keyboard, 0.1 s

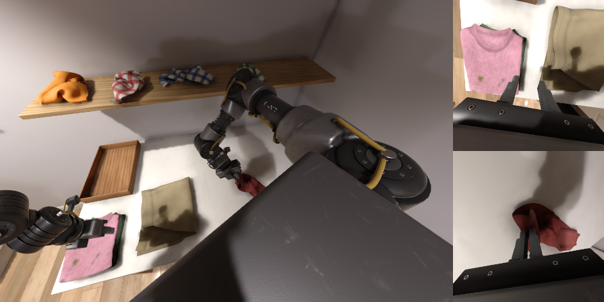R 50 685 367, 42 90 5, 90 -43 9, 6. L -429 589 102, -2 99 14, 99 0 15, 40. Base. Head -38 52. Camera 1522, 0 79 62, 100 0 0

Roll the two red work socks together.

R> d2 r3 e1 j3 x1
